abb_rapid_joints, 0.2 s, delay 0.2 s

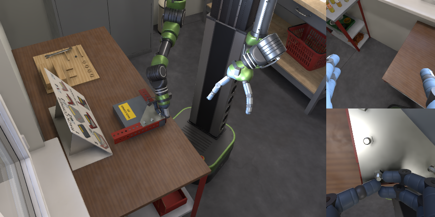R joints -24 3 77 32 -55 123, 453 -2 62, -2 -3 -100, -37 -93 3, 0, tips 0 -8 128, 12 11 130, -12 3 127. L joints 28 3 134 48 -108 80, 511 339 434, 62 16 -77, 12 -99 -11, 126, tips 0 75 145, 12 -74 147, -12 -74 147. Torso joints 839. Base. Camera 1267 599 1229, -54 -39 -74, -63 78 4
T_ROB_R: MoveAbsJ [-24.2,2.6,76.8,32.3,-54.7,122.9], vmax, fine, tool0;
T_ROB_R: g_MoveTo 0.0;
T_ROB_R: Set_thumb [0.0,-8.4,128.3];
T_ROB_R: Set_index [11.5,11.0,130.4];
T_ROB_R: Set_middle [-11.5,3.2,127.4];
T_ROB_L: MoveAbsJ [28.0,3.2,133.8,48.5,-107.9,80.3], vmax, fine, tool0;
T_ROB_L: g_MoveTo 126.1;
T_ROB_L: Set_thumb [0.0,75.2,145.4];
T_ROB_L: Set_index [11.5,-74.1,146.5];
T_ROB_L: Set_middle [-11.5,-74.1,146.5];
Set_torso [838.8];
Set_base [0.0,0.0,0.0];

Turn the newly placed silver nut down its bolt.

T_ROB_R: MoveAbsJ [-29.3,0.2,79.3,6.3,-40.1,170.1], vmax, fine, tool0;
T_ROB_R: Set_thumb [0.0,-9.4,127.9];
T_ROB_R: Set_index [11.5,11.4,130.6];
T_ROB_R: Set_middle [-11.5,3.1,127.3];
T_ROB_L: MoveAbsJ [27.8,3.2,133.7,48.3,-107.8,80.4], vmax, fine, tool0;
Set_base [0.1,-0.1,0.0];
